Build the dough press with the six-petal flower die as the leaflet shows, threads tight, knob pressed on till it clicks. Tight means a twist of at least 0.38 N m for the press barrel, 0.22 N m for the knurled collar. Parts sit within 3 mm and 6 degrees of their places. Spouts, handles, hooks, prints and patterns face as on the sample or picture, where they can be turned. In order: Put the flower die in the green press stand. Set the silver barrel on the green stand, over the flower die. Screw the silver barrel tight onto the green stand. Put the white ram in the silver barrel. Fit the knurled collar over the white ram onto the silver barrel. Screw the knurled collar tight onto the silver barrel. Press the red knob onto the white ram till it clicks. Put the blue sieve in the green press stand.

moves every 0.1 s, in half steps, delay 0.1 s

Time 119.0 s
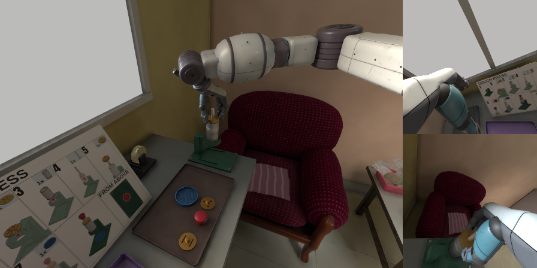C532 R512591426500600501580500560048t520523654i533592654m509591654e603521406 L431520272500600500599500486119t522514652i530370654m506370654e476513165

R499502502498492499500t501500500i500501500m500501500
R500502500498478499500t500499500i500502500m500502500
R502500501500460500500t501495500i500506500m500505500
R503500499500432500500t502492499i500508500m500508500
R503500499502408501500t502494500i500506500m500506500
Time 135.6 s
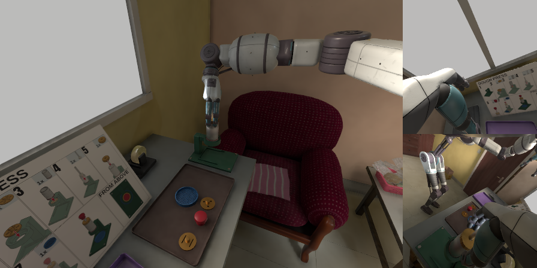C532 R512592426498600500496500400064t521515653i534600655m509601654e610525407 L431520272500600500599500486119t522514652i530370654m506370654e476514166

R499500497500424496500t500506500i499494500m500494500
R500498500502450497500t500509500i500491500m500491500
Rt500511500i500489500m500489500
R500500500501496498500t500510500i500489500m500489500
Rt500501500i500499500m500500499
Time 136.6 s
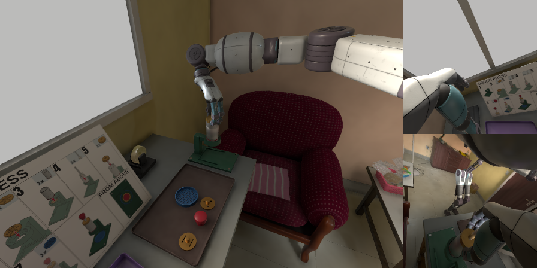C532 R511592426500600500528500404045t521525653i534591655m508590654e598522406 L431520273500600500599500486119t522514652i530370654m506370654e476514166

R501498498500588500500
R501498498499600502500
R503498499499606502500i497480495m499483495
R503498499499608502500e621528489
R503498499501606503500 Le500496500
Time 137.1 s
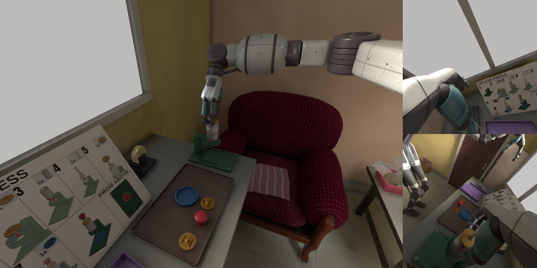C532 R512592426502600500451501413045t520525653i535590655m509590654e617526406 L431520273500600500599500486119t522514652i530370654m506370654e476514166

R500498500501604503500e613534479 Le501494498
R500498500501596503500
R500498500500588504500
R500498500501582503500
R500498500501576503500e552502486
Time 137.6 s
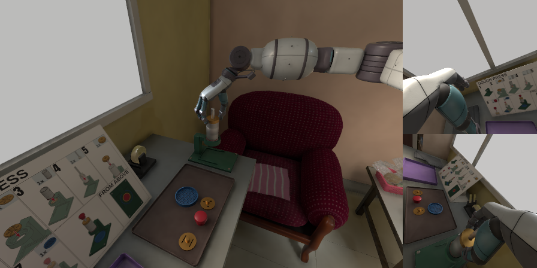C532 R512592426501600499402501479045t520525653i534590655m508590654e642532402 L431520272500600500599500486119t522514652i530370654m506370654e476513165

R500498500502572501500
R500498500502572501500t506537489e523502493
R500498500500572500500
R499498502500572500500
R500498500500576500500e484496506
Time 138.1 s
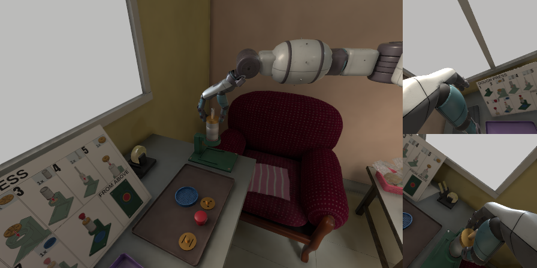C532 R512592426500600499409501540045t522525653i534590655m508590654e649532400 L431520272500600500599500486119t522514652i530370654m506370654e476513165

R500498500502582501500
R498498499502586501500
R497498501501582498500
R497498501501572498500
R499498502501554498500
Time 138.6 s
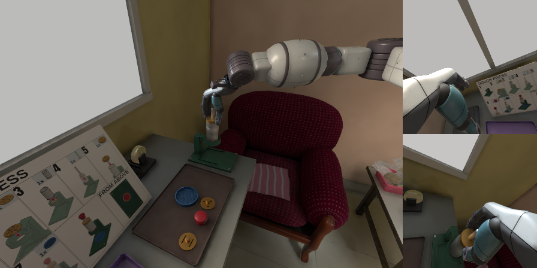C532 R512592426500600500455500589044t519524653i535589655m509590654e642530402 L431520272500600500599500486119t522514652i530370654m506370654e476513165

R499498502501536498500
hold
R502498501499508497500t512538489
hold
hold
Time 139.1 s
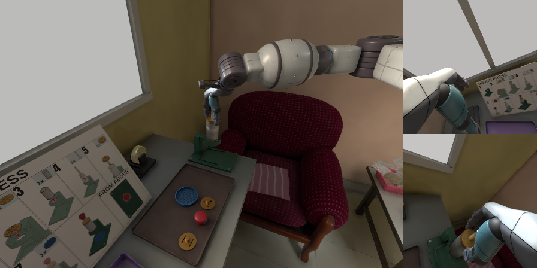C532 R511592426500600500474500597044t516525653i535588654m509590654e635528404 L431520272500600500599500486119t522514652i530370654m506370654e476513165

R502498501500514500500
R502498501500526500500t514538489i496482495
R502498501498542499500
R502498501498552499500t516538489
R502498501498548499500
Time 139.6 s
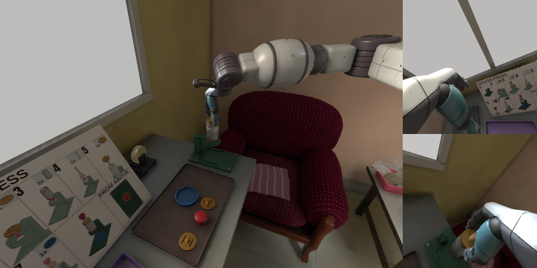C532 R511592426499600500492500600044t515525653i535588654m509591654e631528405 L431520272500600500599500486119t522514652i530370654m506370654e476513165

R503498499501536498500
R504498500501522498500
Rt517538489m499481494
hold
Rt518539488
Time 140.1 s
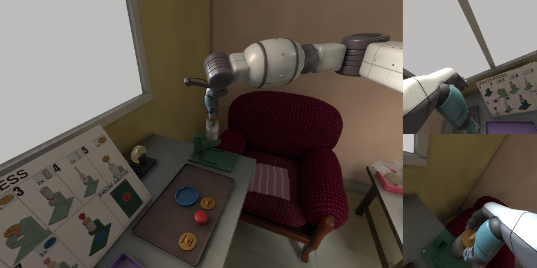C532 R511592426500600500511500599044t517524653i535588654m509591654e624527406 L431520272500600500599500486119t522514652i530370654m506370654e476513165

hold
hold
R503500499500514500500
R503500499500526500500
R503500499498534499500
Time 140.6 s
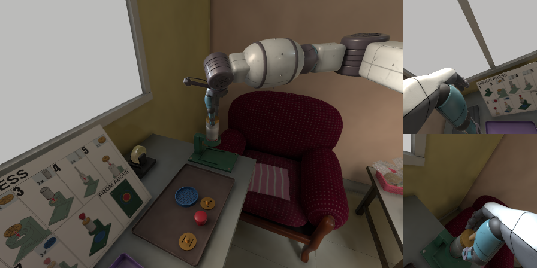C532 R511592426500600500515500599045t519525653i535589654m509591654e624527406 L431520272500600500599500486119t522514652i530370654m506370654e476513165

R503500499498536499500t517539488i496481495
R503500499499528497500
hold
hold
hold
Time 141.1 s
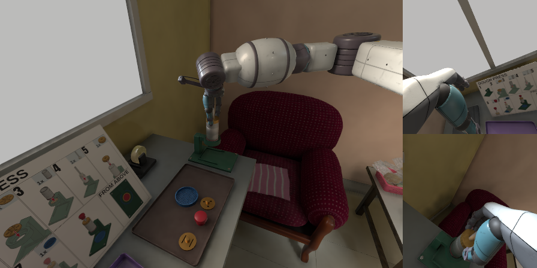C532 R511592426500600500531500595045t518524653i535588654m510591654e618526406 L431520272500600500599500486119t522514652i530370654m506370654e476513165

R503500499500506500500t512524495i497488498m499488497
R503498499500504500500t502504500i499498500m500498500
R503498499500502500500t499500500i500501500m500501500
Rt500499500
Ri500501500m500501500
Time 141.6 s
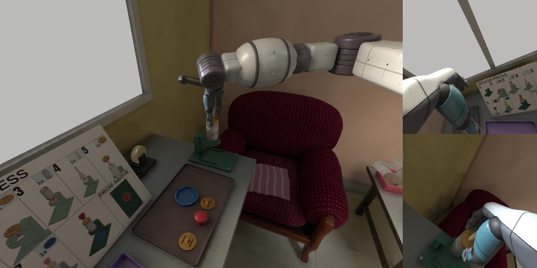C532 R511592426500600500531500595049t518522653i535590655m510592655e618526406 L431520273500600500599500486119t522514652i530370654m506370654e476513165

Rt500500499m500501500
R500500500498500499500t500497500i500503500m500504500
Rt502494500i499508500m500507500
Rt503492500i498512499m500509500
Rt503495500i498507500m499506500
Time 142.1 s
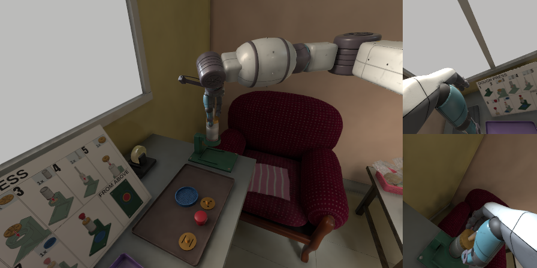C532 R512592426500600500531500595058t519518653i535596655m510598655e618526406 L431520272500600500599500486119t522514652i530370654m506370654e476513165

Rt502498500m499502500
R500496500500498500500t501501500i500499500
R500484500500492500500m500499500
R500468500502486501500
R501446498502476501500
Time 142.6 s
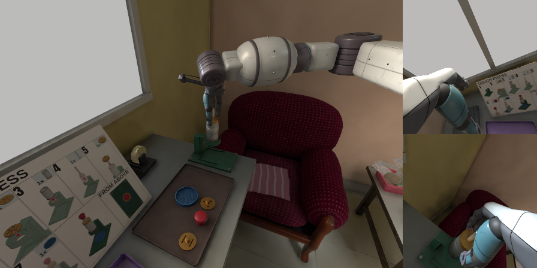C532 R511590426501600500528500596065t521515653i534600654m509601655e618526406 L431520272500600500599500486119t522514652i530370654m506370654e476513165

R501428498500468500500
R500426493500462500500
R496436488499460502500e534508495
R492456476499460502500e529512495 Le500504500
R486474465500460500500t500502500i500498500m500497499
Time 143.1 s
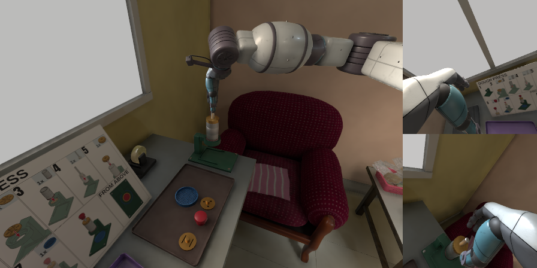C532 R511574424500600500499500600065t521515653i534600654m509601655e626526405 L431520272500600500599500486119t522514652i530370654m506370654e476513165

R479492451500458500500t500503500m500498499
R478516441500458500500t501511500i499495500m500495499
R474528433499460502500t500501500i500499500m500500501
R472536428499460502500t500507500i500496500m500496500
R473542426498460499500t499497500i500501500m500500501
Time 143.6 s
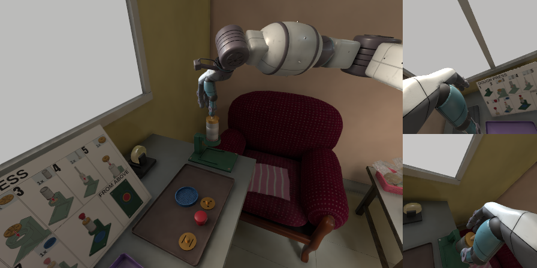C532 R506575411500600501464500593056t522521653i533597654m509598654e630528405 L431520272500600500599500486119t522514652i530370654m506370654e476513165

R473542426498460499500
R476542426499460502500t500496500i500501500m500501500
R479542425499460502500
R482542424499460502500
R484542424497460501500
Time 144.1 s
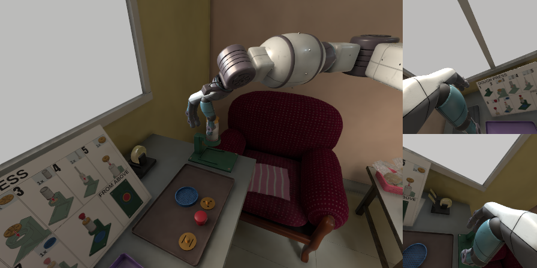C532 R500585392501600501434500575058t521519653i534597654m509597655e629527405 L431520272500600500599500486119t522514652i530370654m506370654e476513166

R487542423497460501500
R490542423497460501500
R493542422499460502500
R497544422499460502500
R500542422497460501500
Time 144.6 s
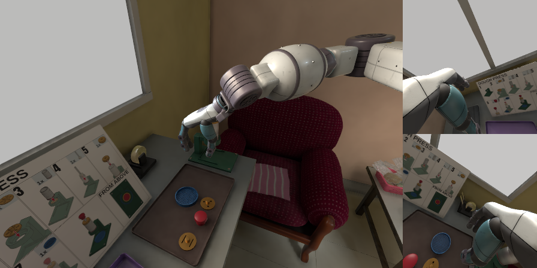C532 R497595373500600501412500548058t521519653i534597654m509597654e627527405 L431520272500600500599500486119t522514652i530370654m506370654e476513166

R500542422498460499500
R502544423498460499500
R502546426500460500500
R503550431497460501500
R503554440497460501500
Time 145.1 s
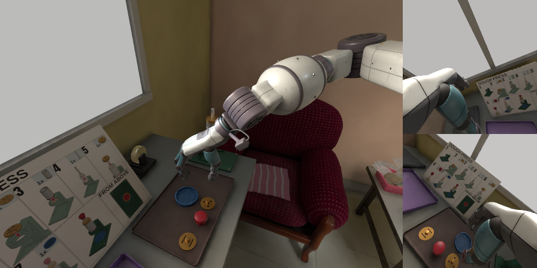C532 R498606353500600501401500515058t521519653i534597654m509597654e623527406 L431520272500600500599500486119t522514652i530370654m506370654e476513166

R502560452497460501500
R502566463500460500500
R501572472500460500500
R500574481498462499500
R501564491498468499500
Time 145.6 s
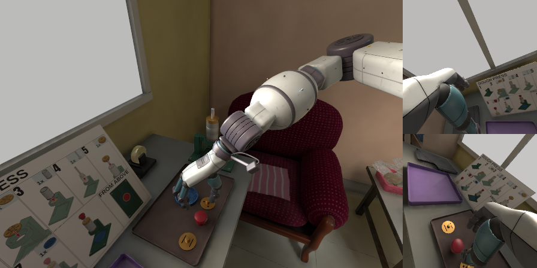C532 R498622343500600501402500480058t521519653i534597654m509597654e617529406 L431520272500600500599500486119t522514652i530370654m506370654e476513166

R499548497497478501500e479502503
R500526500499488502500e487496501
R500510500
R502504501500498500500
hold
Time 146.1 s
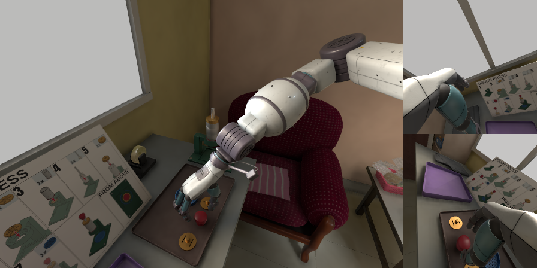C532 R499630342500600500406500466058t521519653i534597654m509597654e613530407 L431520272500600500599500486119t522514652i530370654m506370654e476513165

hold
R500502500
R504512498
R507522497
R506530499
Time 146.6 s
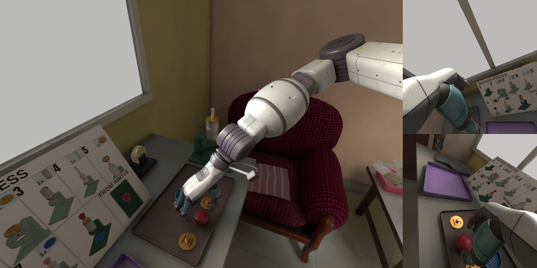C532 R499632342500600500406500466058t521519653i534597654m509597654e612530407 L431520272500600500599500486119t522514652i530370654m506370654e476513165

R503528499
R501520498
hold
hold
Rt500502500i500498500m500498500
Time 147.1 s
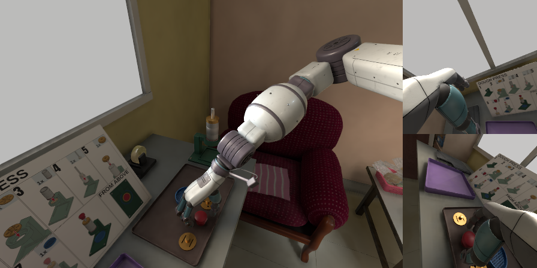C532 R499637342500600500406500466058t521519653i534597654m509597654e610531407 L431520272500600500599500486119t522514652i530370654m506370654e476513165

Rt500506500i500495500m500495500
R499500502t500509500i500492500m500492500
Rt500511500i500490500m500490500
Rt500510500i500489500m500489500
Rt500510500i500489500m500489500
Rt500501500i500499500m500495500
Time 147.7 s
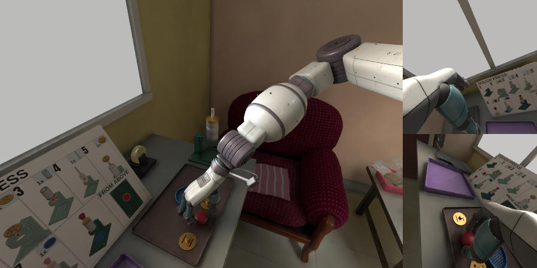C532 R499637342500600500406500466036t521530653i534586655m509586655e610531407 L431520272500600500599500486119t522514652i530370654m506370654e476513165

Rt501511497i499496498m500496497
Rt503526492i498490496m499490495
Rt503532490i498486496m499487494
Rt503529491
Rt502530491i498483496m500484495
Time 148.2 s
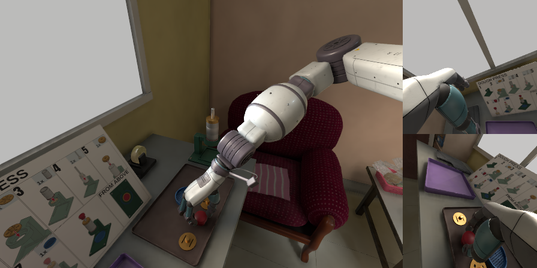C532 R499637342500600500406500466031t522532653i533584654m508584654e610531407 L431520272500600500599500486119t522514652i530370654m506370654e476513165

Rt503531490
Rm500484494
Rt503533489
Ri498483495
Rt503534488m499484493
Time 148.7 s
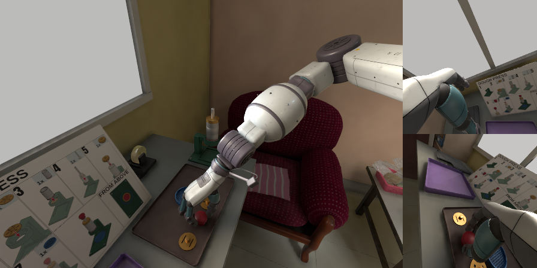C532 R499636342500600500406500466030t522532653i534583655m509583654e610531407 L431520272500600500599500486119t522514652i530370654m506370654e476513165

hold
R500492500
R500478500
R501454506
R503428514t503532489i497484495m499484494
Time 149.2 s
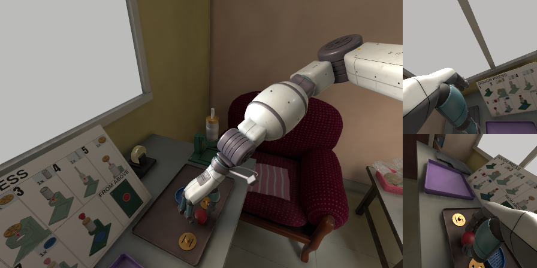C532 R499634342500600500406500466030t522532653i534583655m509583654e611530407 L431520272500600500599500486119t522514652i530370654m506370654e476513165

R506412535
R512412560
R516420583
R515428595
R515432600e565504487
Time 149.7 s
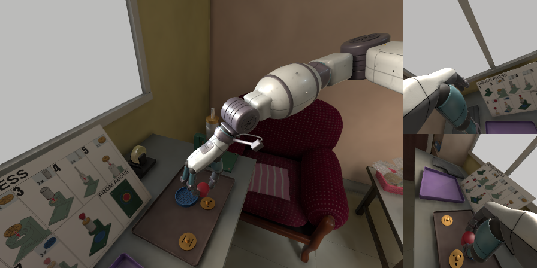C532 R502613355500600500406500466030t522532653i533583655m509583654e627528405 L431520272500600500599500486119t522514652i530370654m506370654e476513165

R515434600e557508489
R516434598e547510489
R516432598e538506493
R518432599e530508490
R518434599e523506493
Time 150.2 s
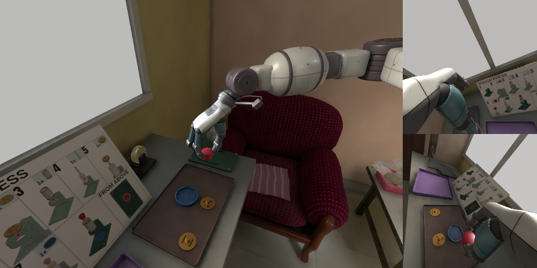C532 R505596380499600500406499466030t522532653i533583655m509583654e641530402 L431520272500600500599500486119t522514652i530370654m506370654e476514166

R516436598e515506495
R513432598e506504499
R516434598
R516434598
R517436596
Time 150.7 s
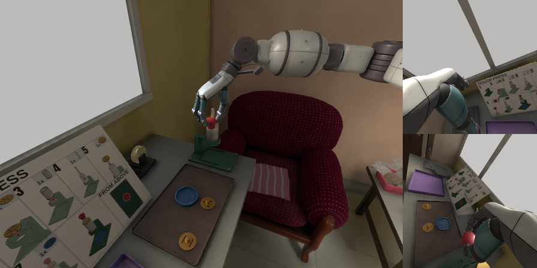C532 R510580405500600500406500466030t522532653i533583655m509583654e645531401 L431520272500600500599500486119t522514652i530370654m506370654e476513165

R517438593
R513454580
R507480559e487500506
R504502535501500498500e491502504
Re496502502
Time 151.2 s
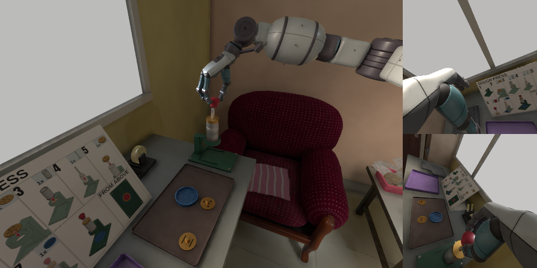C532 R513569424500600500406500466030t522532653i533583655m509583654e642530402 L431520272500600500599500486119t522514652i530370654m506370654e476513165

hold
hold
R500502500
hold
hold
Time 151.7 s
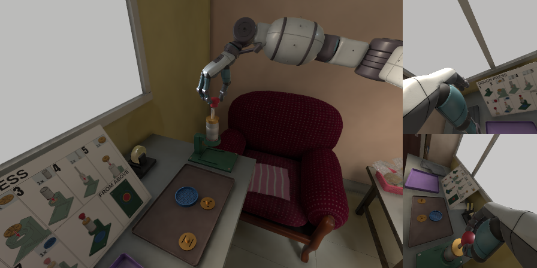C532 R513570425500600500406500466030t522532653i533583655m509583654e642530402 L431520272500600500599500486119t522514652i530370654m506370654e476514166

Rt502531490
hold
hold
R496506502499500502500
R492514505498500503500
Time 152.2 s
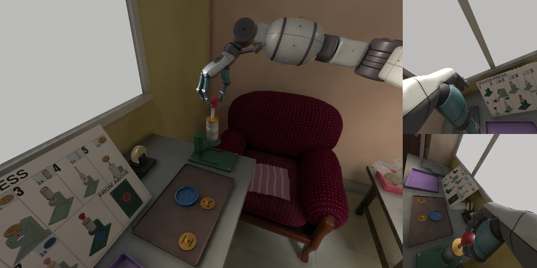C532 R513570426500600500406500466030t521532653i533583654m509583654e641530402 L431520272500600500599500486119t522514652i530370654m506370654e476514166

R493520503
R496522502
R499520502
R500518500
R501512498
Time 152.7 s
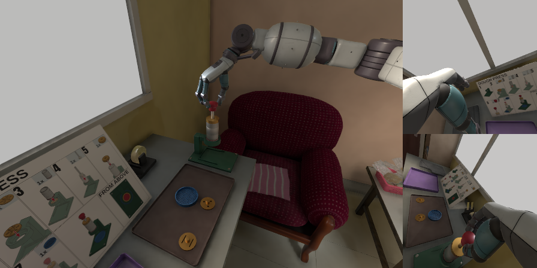C532 R511575426499600499406499466030t521532653i533583654m509583654e641530402 L431520272500600500599500486119t522514652i530370654m506370654e476514166

hold
hold
hold
R500506500
R500514500
R500518500
